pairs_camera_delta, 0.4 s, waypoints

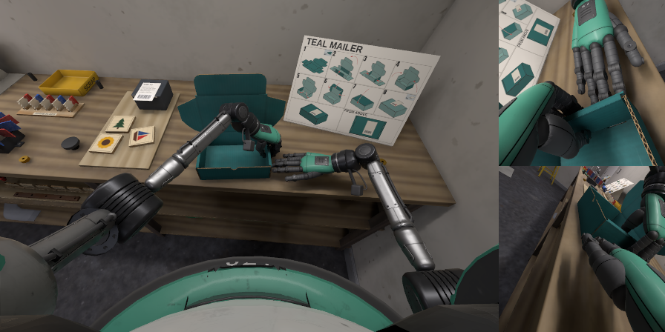R 168 49 682, -26 50 82, -94 -34 -10, 29, tips 55 104 74, 27 144 97, 5 151 105, -17 142 102, -39 121 88. L 63 -38 691, 0 57 82, -98 18 -12, 5, tips 13 -37 123, 20 -55 124, 4 -59 124, -13 -61 122, -28 -64 109. Base. Head -1 55. Camera 1437, 0 -56 -83

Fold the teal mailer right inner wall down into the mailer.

R: position x=-5 y=+4 z=-50 rotation rx=+0.0 ry=+9.2 rz=+12.6 grip=+3 thumb thumb_x=+0 thumb_y=+0 thumb_z=+0 index index_x=-1 index_y=-1 index_z=+0 middle middle_x=+4 middle_y=+6 middle_z=-7 ring ring_x=+0 ring_y=+3 ring_z=-4 little little_x=-1 little_y=+2 little_z=-3 | L: position x=+2 y=+0 z=+0 rotation rx=+0.1 ry=-0.1 rz=-0.6 grip=-5 thumb thumb_x=+8 thumb_y=-28 thumb_z=-14 index index_x=+0 index_y=+8 index_z=-4 middle middle_x=+0 middle_y=+5 middle_z=-3 ring ring_x=+1 ring_y=+6 ring_z=-2 little little_x=-1 little_y=+4 little_z=-1 | base forward=+0 left=+0 turn_left=+0.0
